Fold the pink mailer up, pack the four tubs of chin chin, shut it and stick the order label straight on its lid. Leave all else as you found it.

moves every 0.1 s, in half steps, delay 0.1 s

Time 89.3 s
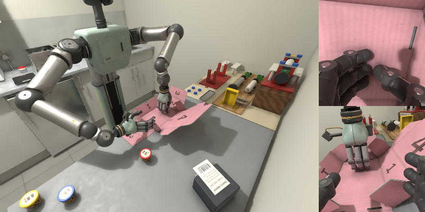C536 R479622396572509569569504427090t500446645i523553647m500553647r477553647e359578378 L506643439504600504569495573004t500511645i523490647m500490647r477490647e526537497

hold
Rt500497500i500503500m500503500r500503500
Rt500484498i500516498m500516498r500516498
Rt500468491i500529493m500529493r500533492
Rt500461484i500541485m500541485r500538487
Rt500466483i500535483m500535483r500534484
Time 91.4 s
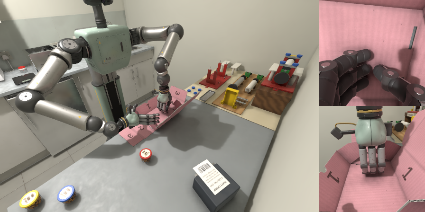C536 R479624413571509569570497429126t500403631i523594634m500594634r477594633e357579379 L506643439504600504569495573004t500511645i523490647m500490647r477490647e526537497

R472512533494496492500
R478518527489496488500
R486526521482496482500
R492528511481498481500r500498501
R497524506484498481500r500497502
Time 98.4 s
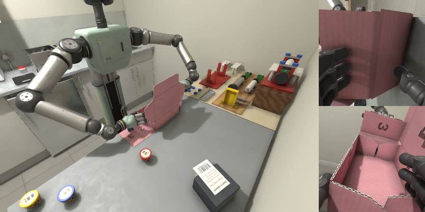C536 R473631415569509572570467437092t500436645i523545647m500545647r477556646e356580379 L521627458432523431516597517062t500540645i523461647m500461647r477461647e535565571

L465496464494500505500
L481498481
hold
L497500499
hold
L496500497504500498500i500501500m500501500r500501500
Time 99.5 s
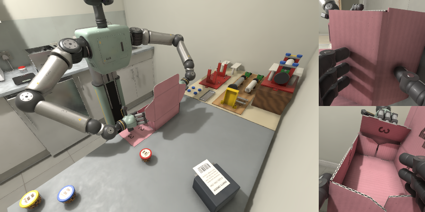C536 R473631415569509572570467437092t500436645i523545647m500545647r477556646e356580379 L514626451436537433524593527061t500540645i523462647m500461647r477461647e537562568

L488506490529500474500t500488498i500506499m500506499r500506499
L488506490528500472500t500492499i500504499m500504499r500504499
L487508493525500471500t500497500i500502500m500502500r500502500
L487508493520500469500t500498500
L488510495519500467500
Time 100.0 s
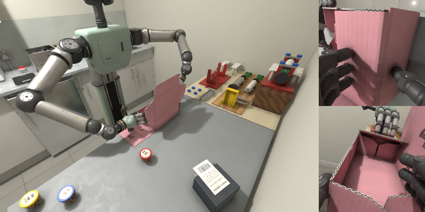C536 R474631415569509572571467437092t500436645i523545647m500545647r477556646e356580379 L513628449449566445545575548053t500535644i523465646m500465646r477465646e539553561

L489514497521498467500t500495500i500504500m500503500r500503500
L491516496521498467500
L493516495521498467500i500505500m500503500e503472437
L494518497522496468500t500496500m500503500r500502500e501472429
L496522497524496472500e500478426
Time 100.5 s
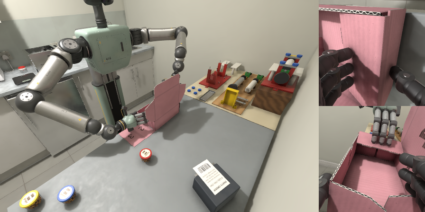C536 R473631415568509572571467437092t500436645i523545647m500545647r477556646e356580379 L511632448473587458563549560048t500533644i523466646m500467646r477467646e541546549

L497524499524496476500t500495500i500504500m500503500r500503500e495480421
L500524500523496479500i500504500r500503500
L503522501521496480500t500496500i500505500m500503500r500503500
L504520503518496482500t500496500i500505500m500503500r500503500
L505518504513498486500t500496500m500503500r500503500
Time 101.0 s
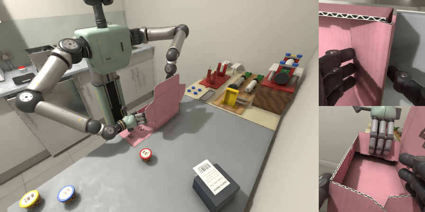C536 R473631415569509572570467437092t500436645i523545647m500545647r477556646e356580379 L511638448495597476568521570041t500529644i523470646m500471646r477470646e539541530

L505514504511498490500t500496500i500504500m500503500r500503500
L505510504509498491500t500496500i500504500m500504500r500503500
L503506505507500492500t500497499i500505500r500503500
L503506505504500495500t500496499i500505500m500504500r500503500
Lm500504499r500503499
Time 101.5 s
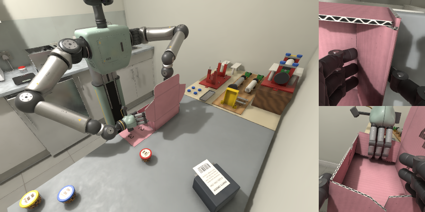C536 R473631415569509572570467437092t500436645i523545647m500545647r477556646e356580379 L512641449505599485568508573032t500524644i523473646m500474647r477474646e537541521

L503504505502500499500t500497499i500505499m500504499r500503499
Lt500496499i500505499m500504499r500503499
Lt500496499m500504499
R501500502500500500500 L501500502500500500500t500495498i500506499r500503499
Lt500493498i500508499m500506499r500505499
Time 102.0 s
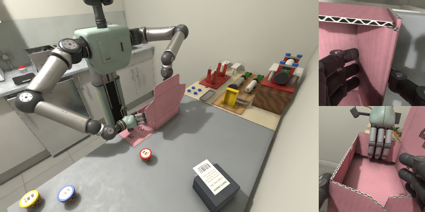C536 R473631415569509572570467437092t500436645i523545647m500545647r477556646e356580379 L512641449505599487568506573028t500521644i523474646m500475646r477476646e537541520

Lm500507499
Lt500492498r500505500
Lt500490497i500508498m500507498r500505499
Lt500489497i500509498r500506499
Lt500488496m500508498
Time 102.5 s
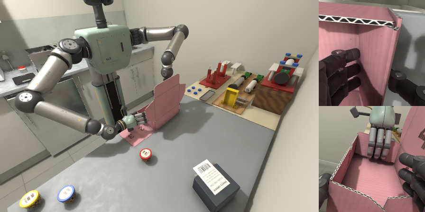C536 R473630415569509572570466437093t500435645i523545647m500545647r477552646e355579379 L512641449505599487568506573026t500521643i523476646m500477646r477478646e537541520

R497506504505500506500 L503500505501500497500t500488496i500510498m500508498r500507498
R495510507510498511500 L504500507505500493500t500487495m500509498
R495512507 L505502509507500492500t500487495i500511497m500510498r500508498
R496514505506500508500t500504501i500508500m500509500r500500501 L504502507
Rt500508500 L503500505504500498500t500487495i500513497m500511497r500509498
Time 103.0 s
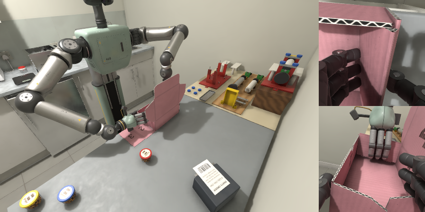C536 R473630415568508573571469437091t500436645i523545647m500545647r477555646e356580379 L513642450509599489568502573022t500518643i523477647m500478646r477479646e536540517

Rt500507500i500508500 L503500505t500486495m500511497r500509498
Lt500485494i500513496r500510497
Rt500503500r500494501 Lt500484494i500513496m500512497r500510497
Rt500503500r500493501 Lt500484493i500514495m500512496r500511496
Rt500503500r500492501
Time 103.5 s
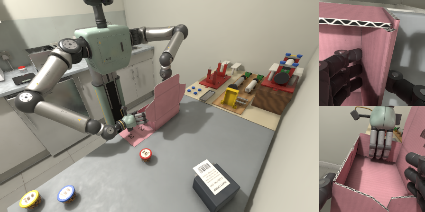C536 R473630416568509573571469437094t500442645i523554647m500554647r477559646e355580379 L513642450510599491568500573017t500515643i523480647m500480646r477481646e536540516

Rt500503500r500491501 Lt500483492i500515495m500513495r500512496
Rr500490501
R498512501r500490501 Lt500482492i500515495m500514495r500513496
Rt500504501r500490501
Rr500489501 Lt500481491i500516494m500514495
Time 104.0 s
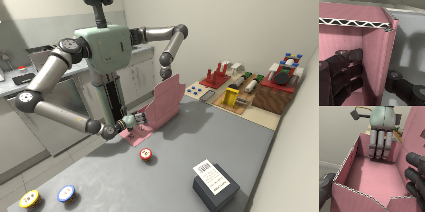C536 R473630416568509573571469437094t500443645i523554647m500554647r477557646e355580379 L513642450510599491568500573015t500515642i523481646m500482646r477482646e536540516

Lt500480491m500515495r500514495
Rt500505500r500489501
L499496503t500479490i500517494m500516495r500514495
Rr500489502 Lt500478489m500516494r500515494
Rt500506501r500488502 L501496502i500518493
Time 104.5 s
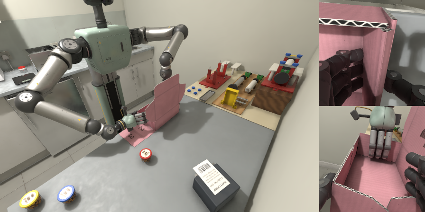C536 R473630416568509573571469437094t500443645i523554647m500554647r477556646e355580379 L513642450510599491568500573014t500514642i523482646m500482646r477483646e536540516

Lt500477488m500517493r500515494
hold
Rr500487502
Rt500507501r500486502
hold
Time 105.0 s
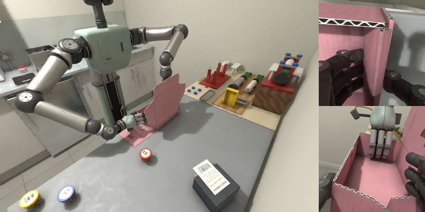C536 R473630416568509573571469437094t500443645i523554647m500554647r477556646e355580379 L513641450510599491568500573013t500513642i523482646m500483646r477483646e536540516

hold
Rr500485502
hold
L499498503
Rt500508500r500485501
Rr500484501
L499498503
Lt500478489i500518492r500516494
Ri500501500m500501500r500486502
R496506505505500506500t500504501i500505499m500505499r500490502 L500498504495500498500t500484493i500515494m500514494r500512495
R492496506505500504500t500505501i500500499m500500499r500488501 L500498504491500496500t500488495i500513495m500512495r500510496
R489476508504500503500t500502501i500496500m500496500r500491501 L500498504488502495500t500490497i500512496m500510496r500509497
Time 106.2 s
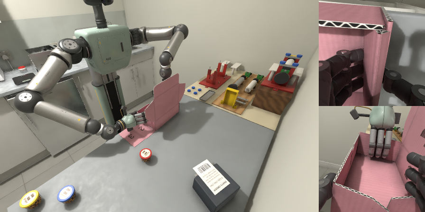C536 R472630416568509573571468437095t500443645i523557647m500556647r477556647e355579379 L513641450511599488568501573013t500513642i523482646m500483646r477484646e536540517

R489454508i500491500m500491500r500492500 L500498504487502493500t500492497i500510496m500509496r500508497
R491436509500500500500t500499499i500489500m500489500r500495499 L497498504486502494500t500492497m500508497r500506497
R493428508495498498500t500498499i500489500m500488500r500493499 L497498504487502496500t500493498i500508497m500507498r500505498
R504444512484496495500t500499500i500489500m500488500r500491500 L500498504488500495500m500506498
R519472515472494490500t500499500i500488500m500488500r500489500 L500500504487502493500i500507498r500504499
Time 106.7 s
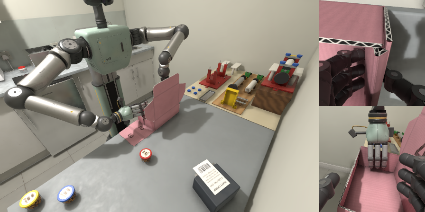C536 R470616417568511573571466438081t500444645i523544646m500543646r477542646e349574379 L513641451515596477569506572014t500516644i523483646m500484646r477485646e538541523

R528490515468492487500i500488500m500488500r500488500 L499500503486502494500t500491497
R532496517467492488500i500488500m500488500r500488500e537482485 L499500503487502496500r500504499
R530496518467492488500i500488500m500488500r500488500e538486487 L499498503488502495500i500507498
R527496517466492486500i500488500m500488500r500488500e533488490 L500498504487502493500
R527498517466492486500i500488500m500488500r500488500 L497498504486502494500
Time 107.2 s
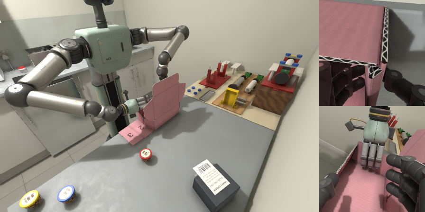C536 R478614421565525572570442458065t500443645i523527647m500526646r477525647e355569376 L513641450520592466571511570014t500516644i523484646m500484646r477485646e539543528

R529496517465492489500i500488500m500488500r500488500 L497500504486500494500
R530496518465492489500i500489500m500490500r500493500 L499500503488502495500
R529496517466492486500t500512500i500499499m500500499r500499499 L500500504488502495500
R529496517466492486500t500506500i500501500m500501500r500499500 L500500504491500496500
R527496517467494488500t500508500i500497500m500497500r500496500
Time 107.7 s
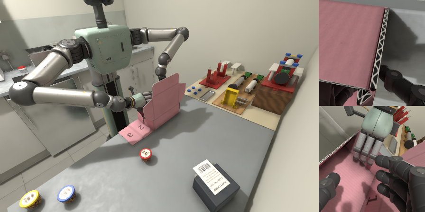C536 R486614425563540566564424485048t500448645i523514646m500514646r477514646e364566374 L513641451523586455572515567014t500516644i523484646m500484646r477485646e540546535

R527496517467494488500t500507500i500496500m500496500 L498498501
R529498517464492487500t500510500i500495500m500496500
R529498517464492487500t500512500
R527496517467492488500t500512500i500499500
R527496517467492488500t500512500e542482498
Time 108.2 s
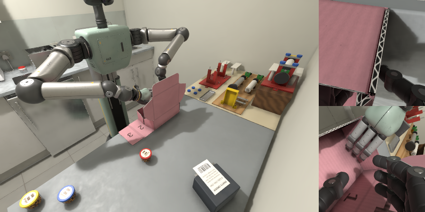C536 R495614429565553555554417516033t500460645i523510647m500511646r477510647e373563372 L513641451524586455572516567014t500516644i523484646m500485646r477485646e540547535

R527496517467494488500t500512500e540482499
R527498517467494488500t500512500e541486501
R525500518467492488500t500512500
R527500517468492487500t500512500
R525500518471494488500t500512500
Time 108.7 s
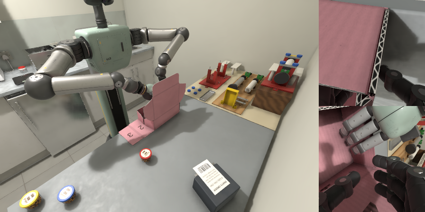C536 R503614433568560542542421545017t500476645i523510646m500510646r477510646e384558373 L513641451524586455572516567013t500516644i523484646m500485646r477485646e540547535

R525502518480496492500t500502499i500499500m500498500r500499500
R525504518t500505498i500496499m500496499r500496499
R525506518t500502500i500500501m500500501r500501500
R525506518t500504500i500501500m500501500r500501500
R525506518t500503501
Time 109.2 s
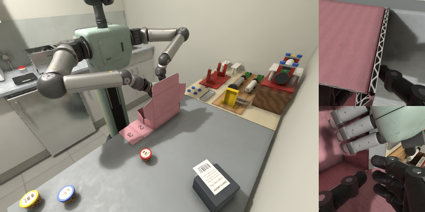C536 R510615438569562537538425555007t500484644i523509647m500509647r477509646e394559374 L513641451524586455572516567013t500516644i523484646m500485646r477485646e540547535

R524508519t500499500
R524508519t500504498i500498499m500498499r500498499e532502510
R524508519t500502500i500500501m500501500r500501500
R524508519t500503500i500499500m500499500r500499500
R524508519t500506498i500498499m500497499r500497499
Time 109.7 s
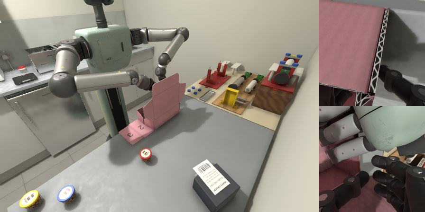C536 R517618443569562537538425555004t500487644i523509647m500509646r477509646e403560377 L513641451524586455572516567013t500516644i523484646m500485646r477485646e540546535

R519510515t500510496i500495498m500495498r500495498
R513514511t500500501i500501501m500502501r500501501
R507520505t500497502i500503501m500503501
R502522504 Lt500490496m500505499
R496516502
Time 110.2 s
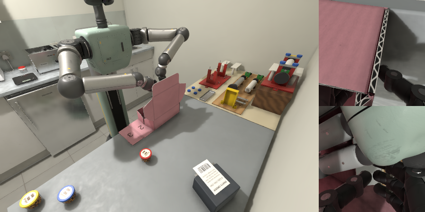C536 R522622446569562537538425555002t500490644i523509646m500509646r477509647e408563380 L513641451524586455572516567013t500516644i523484646m500485646r477485646e540547535

Rr500501500
Rt500498501
R498500501
hold
Rt500497501
R496502502
R496506500t500496501
R495512498
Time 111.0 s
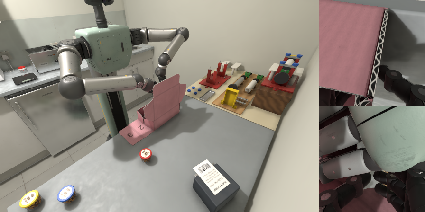C536 R522624446570562537538425555002t500490644i523510647m500510646r477510647e408565380 L513641451524586455572516567013t500515644i523484646m500485646r477485646e540547535

R494516497498500501500t500495502
R492520497t500493503
R492522497t500490504
R492526497t500488505
R492528497t500485506
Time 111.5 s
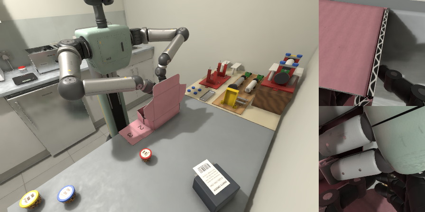C536 R522626445570561536537425555000t500497641i523510647m500511647r477510647e408566380 L513641451524586455572516567012t500515644i523485646m500485646r477486646e540547535

R490532498t500482508 Lt500489496i500504499r500504499
R491536500t500478509
R492538502t500475510
R493540504t500471511 Li500504499
R496540505t500468511 Lt500489496m500504499
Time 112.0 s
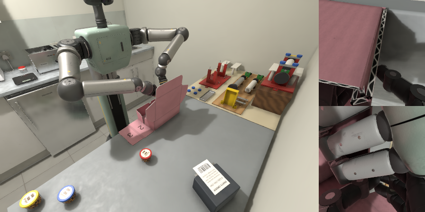C536 R521627444571561536537425555000t500502638i523510647m500513647r477510647e407567380 L513641451524586455572515568008t500514644i523489645m500488645r477488645e540547536

R495542503t500464512
R493542504t500460512 Li500502500r500501500
R493542504t500457513
Rt500453513
Rt500450512 Lt500488495
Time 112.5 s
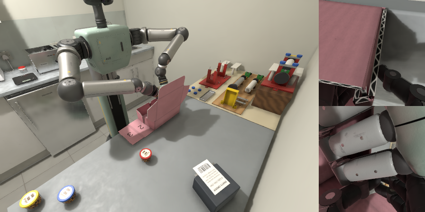C536 R521628444571560536536425555000t500502638i523510647m500514647r477510647e406568380 L513641451524586455572515568007t500514644i523490645m500490645r477488645e540547536

Rt500449512
hold
R492548502
Li500502499
hold
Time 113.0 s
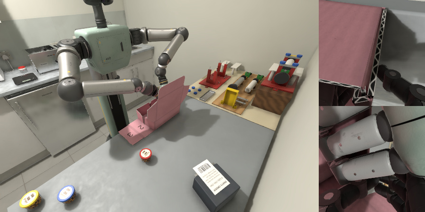C536 R521627444571560536536424555000t500500638i523510647m500513647r477510647e406568380 L513641451524586455572515568007t500514644i523490645m500490645r477488646e540547536

hold
hold
hold
hold
R492550502
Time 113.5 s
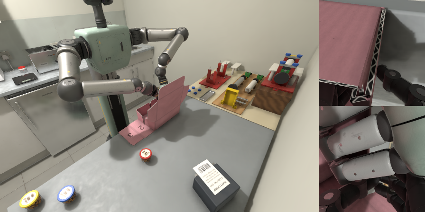C536 R521627444571560536536424555000t500500638i523510647m500513647r477510647e406568380 L513641451524586455572515568007t500514644i523490645m500489645r477488646e540547536

Li500503499
hold
Lr500500501
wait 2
L497500499r500504498
R492552502
L497502499
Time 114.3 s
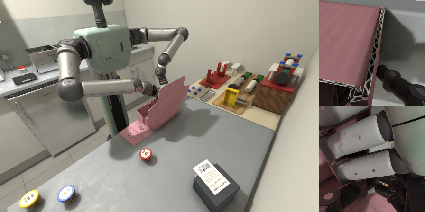C536 R521627444571560536536424555000t500501638i523510647m500513647r477510647e406568380 L513641451524586454572515568007t500514644i523490645m500489645r477488646e540547536

R491554500 L497502499500502500500
R491556500 L497504499r500502499
R491556500
R491556500499500507500
hold
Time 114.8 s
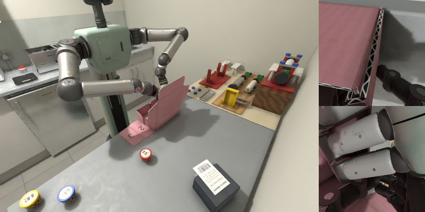C536 R521627444571560537535424555000t500501638i523510647m500513647r477510647e406568380 L513641451525585454572515567006t500514644i523490645m500489645r477489646e540547536

R491556500
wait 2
R491550500 Lt500481490i500507497m500507497r500506498
R491542500 Lt500472483i500513494m500512494r500511495
R491536500 Lm500513494r500512495
R491532500 Lt500472483i500514494r500512495
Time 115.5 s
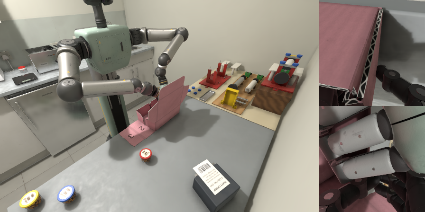C536 R521627444571560537536424554000t500501638i523510647m500513647r477510647e406568380 L513641451524585454572515567005t500512643i523490645m500490645r477489645e540547536

R491532500 Lm500513495
hold
Lt500474484
hold
hold
R492544497 L497502499t500478488i500511496m500511496r500509497
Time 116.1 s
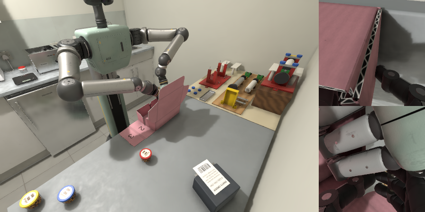C536 R521626445571560537536424555000t500496640i523510647m500511647r477510647e406568380 L513642451524586454572516567003t500511643i523491644m500490645r477490645e540547536

R492548497 L497504499t500481490i500509496m500509496r500507497
R492552497 Lt500483492i500508497m500508497r500506498
R492556497 Lt500484493i500507497m500507497r500505498
R492560497 L497506499t500485493
R490562498 Lt500486494i500506498m500506498r500504499
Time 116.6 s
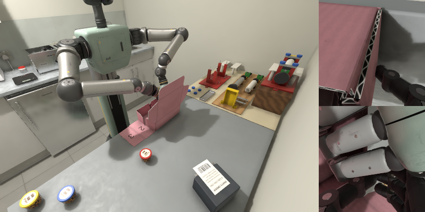C536 R521627444571560537536424554000t500498639i523510647m500511647r477510647e406568380 L513642451524585454572515567004t500512643i523491644m500490645r477489646e540547536

Lt500487494
Lm500505498r500503499
Li500505498
Lt500488495
hold
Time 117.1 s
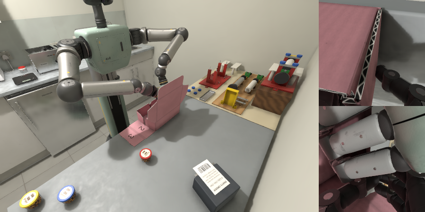C536 R521628444572559537535424554000t500500638i523510647m500512647r477510647e406569380 L513642451524585454572515567004t500512643i523490644m500490646r477489646e540547536

hold
hold
R494534501 Li500505499
R496512500
R498492501
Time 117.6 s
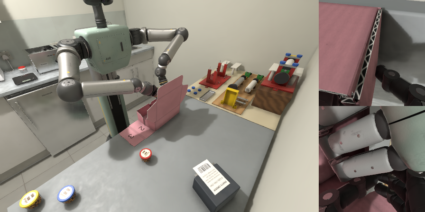C536 R521627444571560537536424554000t500497640i523510647m500512647r477510647e406569380 L513642451524585454572516567005t500512643i523491644m500490646r477489646e540548536

R495480496499500503500e503478496 Lt500491496i500503499m500504498r500502499
R477470478 Lt500497499i500501500m500502500r500501500
R452464464497502504500t500470502i500502500m500501500r500502500 L496504502t500501500i500501500m500501500r500501500
R437460456500500504500t500493499i500505500m500505500r500506500 L497502504499500498500i500499500m500500499r500500499
R426464448503496505500t500515496i500509500m500509500r500509500 Lt500501500m500499500r500499500
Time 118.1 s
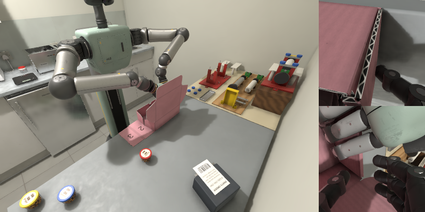C536 R515618440569563536539426555037t500456650i523511647m500511647r477511647e402562377 L513642450524586454573516567007t500513644i523490645m500489646r477488647e540547536

R422480441505492506500t500518496i500511500m500511500r500511500 Lt500501500i500499500
R422494437510490506500t500514496e413484484 L497498504t500503500i500497500m500497500r500497500e499490494
R422502432512490505500m500505500e411488490 L498484501505500502500t500509500i500491501m500492500r500492500e499478485
R424502432513490504500t500504499e417494496 L497464499513500504500t500511501i500487501m500491500r500491500
R424502432514490506500r500501500e426490500 L499442498521498509500t500508501i500491501m500492500
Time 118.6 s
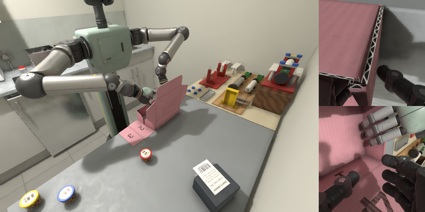C536 R494615423563563546538424552031t500474645i523522647m500522647r477522647e378557372 L513639451523587456572515567017t500518644i523484645m500483646r477483646e540545535

R424504432513490507500 L499428498527496513500t500499501i500500501m500502500r500502500
R425506433510490506500 L495426496532496515500i500503501
R425510431509494504500 L489432488535496515500m500504500
R428512431506498503500 L470458464533498516500t500495500i500504500m500504500r500505500e461444408
R429514429506498503500 L455484444532498517500t500495500i500505500m500504500r500504500e450456386
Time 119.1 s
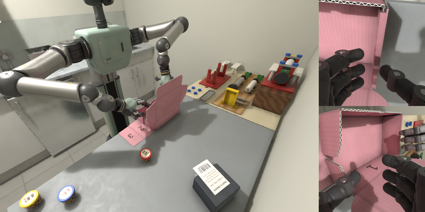C536 R473616403556560557538420546030t500475645i523523647m500523647r477523647e359555373 L512622449513598482569504572019t500519645i523481647m500483646r477483646e536530525

R431516428506498503500 L463514454522498511500t500495500i500505500r500504500e461492408
R432518430505500504500 L480536474512498505500t500495500i500505500m500504500r500505500e479518443
R439528439502500504500 L492546493508500503500t500496500i500505500m500504500
R448540448501500502500 L497548499505500502500t500499500i500501500m500499500r500499500
R458562459501500502500 L496550497505500502500t500496498i500502499m500501499r500502499
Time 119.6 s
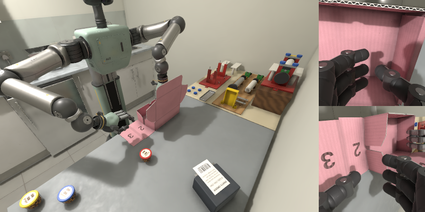C536 R454623384555559560540419543030t500475645i523523647m500523647r477523647e348553375 L505629440506600499568497573007t500513645i523488647m500488646r477489646e528527504

R467576467 L495550494505500502500t500499500i500501500m500500501r500501500
R482566482 L495546494505500502500t500498499i500501500m500501500r500501500
R495544498 L496540497t500493497i500503499m500503499r500503499
R502530508 L497532504501500502500t500488495i500506498m500506498r500506498
R503524510 L501526506500500500500t500489495i500506498r500506498
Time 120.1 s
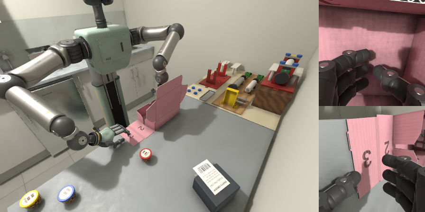C536 R449639378554559560540419543030t500475645i523523647m500523647r477523647e351558375 L504641438504600504568495573001t500509643i523490646m500490646r477490646e526536498

R504514507 L500522504t500493497
L498520501t500506503i500496502m500498501r500497502
L499518503t500508504i500496502m500499502r500495502
Rt500498500 Lt500507503i500494503m500497503
Lt500506503i500493504m500496504r500493503
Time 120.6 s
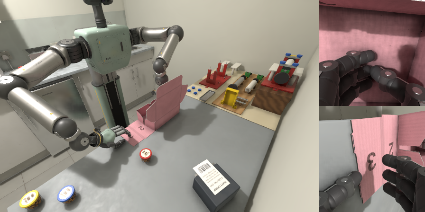C536 R449641379554559560541419543028t500477645i523523647m500523647r477523647e352559375 L503644438504600503568495573000t500507642i523495644m500493644r477495644e526539497

Lt500507503i500492504m500495504r500493503
R502500504t500497500 Lt500507503i500491504m500494504r500492503
R506498515502502499500 L503526505t500508503i500490504m500493504r500492503
R510496524503504496500t500496501 L503532505t500507504i500489505r500491504
R511498521 L501534506t500507504i500488505m500493505r500490504
R512500514 Lt500508504i500487505m500492505
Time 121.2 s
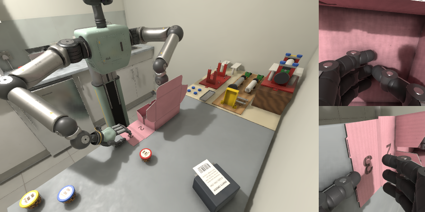C536 R450641381556558559540419542031t500474645i523523647m500523647r477523647e351560375 L503644438504600503568495573000t500509643i523495645m500493645r477493645e526539497

R511498512502500499500 Lt500509504i500486505m500491505r500489504
R511494512t500500501 Lt500509504m500490505
R511488512 Li500485506m500489506r500488505
R512482514t500503500 Lt500510505i500484506m500488506
R512480514t500506500 Li500483506m500487506r500487505
